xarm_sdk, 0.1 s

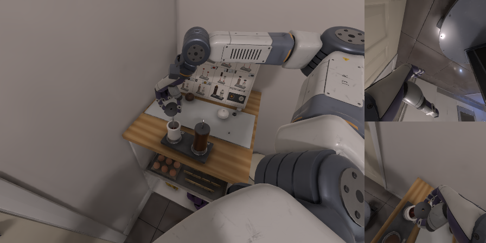R 455 -253 1058, -18 -2 -98, 85 49 -17, 30, tips 15 15 124, 15 74 125, 6 45 63, -10 42 56, -22 42 51. L 118 216 583, -98 2 -21, -20 -46 87, 96, tips 15 12 123, 21 -106 124, 4 -106 125, -13 -107 122, -28 -104 102. Base. Head -37 47. Camera 114 -48 1412, 55 -41 -73, -60 -80 0
right.set_servo_cartesian([455.4, -253.1, 1058.1, -170.4, -4.2, 119.4])
right.set_gripper_position(265)
right.move_thumb(15.1, 14.7, 124.4)
right.move_index(14.9, 74.3, 125.3)
right.move_middle(6.1, 44.9, 62.6)
right.move_ring(-10.4, 42.4, 56.0)
right.move_little(-22.1, 42.0, 50.9)
left.set_servo_cartesian([117.6, 215.8, 582.6, 103.4, 26.8, -85.3])
left.set_gripper_position(850)
left.move_thumb(15.0, 12.0, 123.1)
left.move_index(21.1, -105.6, 124.2)
left.move_middle(4.0, -106.2, 125.3)
left.move_ring(-12.6, -106.9, 121.5)
left.move_little(-28.2, -104.4, 102.2)
base.move(0.0, 0.0, 0.0)
head.move(-37.0, 47.0)

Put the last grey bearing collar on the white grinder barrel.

right.set_servo_cartesian([454.9, -255.2, 1057.5, -171.6, -13.3, 123.6])
right.set_gripper_position(131)
right.move_thumb(16.0, 28.9, 122.4)
right.move_index(17.0, 60.1, 122.4)
right.move_middle(6.1, 44.9, 62.5)
right.move_ring(-10.2, 42.2, 56.3)
right.move_little(-21.7, 42.0, 50.7)
base.move(-0.1, -0.1, 0.0)
